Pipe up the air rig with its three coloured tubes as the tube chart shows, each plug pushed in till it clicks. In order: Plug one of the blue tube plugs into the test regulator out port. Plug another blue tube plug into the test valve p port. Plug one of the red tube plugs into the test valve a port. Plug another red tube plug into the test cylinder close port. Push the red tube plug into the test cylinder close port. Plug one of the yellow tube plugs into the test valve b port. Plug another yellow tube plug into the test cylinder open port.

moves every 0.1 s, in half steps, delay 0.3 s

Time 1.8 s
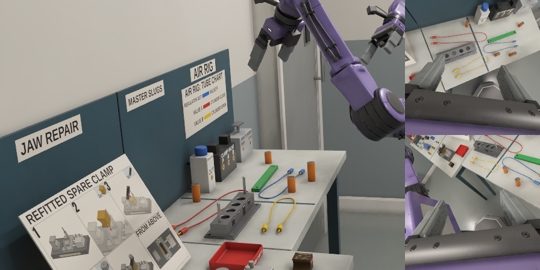C513 R626564742444557440453537580094e728573797 L533549645467579552578492562094e584572578

hold
B500500504
B500500515
B500500531
L501500496 B500500547
R498500496 B500500558
R498500496 L500500493 B500500567
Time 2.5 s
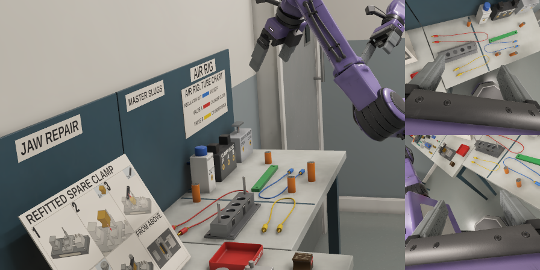C513 R624564741445557438450537578094e726573798 L534549642466579551577492564094e585572577

B500500572
B500500574
B500500571
B500500566
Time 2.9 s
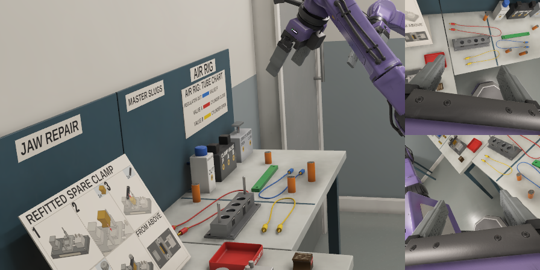C513 R613564729457557430437537568094e704573803 L542549615458579544564492576094e602572562

B500500557
B500500546
B500500532
L499500504 B500500517
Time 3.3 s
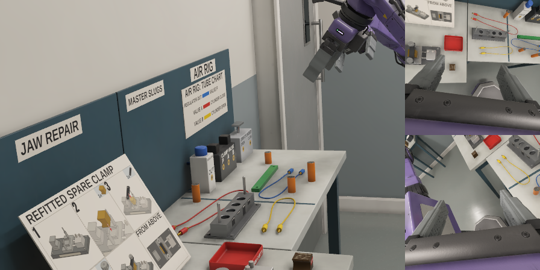C513 R602564714473557423425537554094e676573805 L556549587449579535547491588094e627573548

B505500510
R500500503 L496500505 B516500520
B529501537
L487504497 B535501546
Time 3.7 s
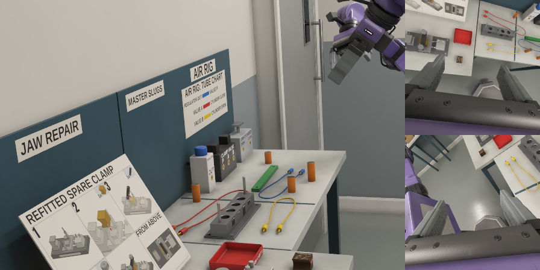C513 R599564707479557421420537548094e662573804 L563549577447579530539491591094e640573543

L488506493 B531501540
B519501524
hold
R520494507 L520490507
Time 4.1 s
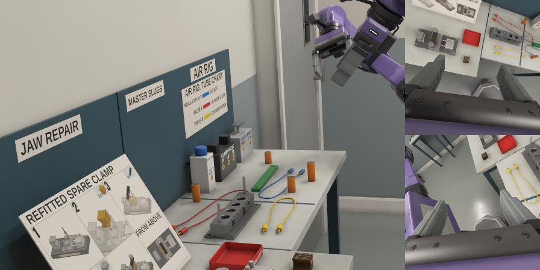C513 R583564699487557419416537539094e640573802 L561549567444579524530492595094e641572540

hold
hold
hold
hold
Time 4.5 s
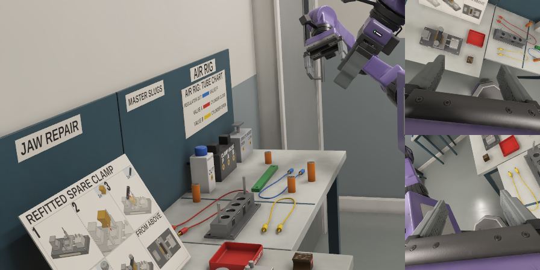C513 R581564697490557418415537537094e629573800 L562548564443579523527492596094e642572539

hold
hold
hold
hold
